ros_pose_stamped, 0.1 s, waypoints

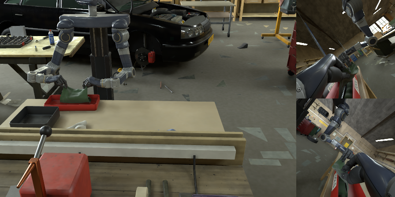R 352 -174 928, -5 64 -76, -5 76 64, 0, tips 15 39 125, 23 48 125, 8 48 126, -10 43 56, -22 42 51. L 347 -31 925, -6 -77 -64, 4 64 -77, 0, tips 14 -41 126, 24 -49 125, 6 -48 126, -10 -43 56, -22 -42 51. Base. Camera 2271 531 1744, -90 -5 -43, -5 100 -1
right_pose: {position: {x: 0.3520, y: -0.1736, z: 0.9284}, orientation: {x: 0.033, y: -0.939, z: -0.343, w: 0.014}}
right_gripper: {position: 0.0000}
right_thumb: {thumb_x: 0.0150, thumb_y: 0.0388, thumb_z: 0.1246}
right_index: {index_x: 0.0232, index_y: 0.0479, index_z: 0.1248}
right_middle: {middle_x: 0.0076, middle_y: 0.0481, middle_z: 0.1261}
right_ring: {ring_x: -0.0096, ring_y: 0.0427, ring_z: 0.0559}
right_little: {little_x: -0.0218, little_y: 0.0416, little_z: 0.0510}
left_pose: {position: {x: 0.3466, y: -0.0310, z: 0.9248}, orientation: {x: -0.033, y: -0.905, z: 0.423, w: 0.018}}
left_gripper: {position: 0.0000}
left_thumb: {thumb_x: 0.0144, thumb_y: -0.0413, thumb_z: 0.1258}
left_index: {index_x: 0.0240, index_y: -0.0490, index_z: 0.1253}
left_middle: {middle_x: 0.0065, middle_y: -0.0480, middle_z: 0.1256}
left_ring: {ring_x: -0.0097, ring_y: -0.0430, ring_z: 0.0559}
left_little: {little_x: -0.0219, little_y: -0.0422, little_z: 0.0509}
base: {forward: 0.0000, left: 0.0000, turn_left: 0.000}

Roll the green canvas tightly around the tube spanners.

right_pose: {position: {x: 0.3502, y: -0.1737, z: 0.9262}, orientation: {x: 0.030, y: -0.938, z: -0.345, w: 0.009}}
right_thumb: {thumb_x: 0.0179, thumb_y: 0.0650, thumb_z: 0.1135}
right_index: {index_x: 0.0201, index_y: 0.0377, index_z: 0.1204}
right_middle: {middle_x: 0.0042, middle_y: 0.0346, middle_z: 0.1183}
right_ring: {ring_x: -0.0101, ring_y: 0.0422, ring_z: 0.0561}
right_little: {little_x: -0.0210, little_y: 0.0406, little_z: 0.0520}
left_pose: {position: {x: 0.3451, y: -0.0312, z: 0.9231}, orientation: {x: -0.033, y: -0.907, z: 0.419, w: 0.018}}
left_thumb: {thumb_x: 0.0180, thumb_y: -0.0733, thumb_z: 0.1127}
left_index: {index_x: 0.0191, index_y: -0.0343, index_z: 0.1194}
left_middle: {middle_x: 0.0044, middle_y: -0.0351, middle_z: 0.1179}
left_ring: {ring_x: -0.0098, ring_y: -0.0432, ring_z: 0.0557}
left_little: {little_x: -0.0216, little_y: -0.0422, little_z: 0.0510}
base: {forward: 0.0005, left: 0.0001, turn_left: 0.000}
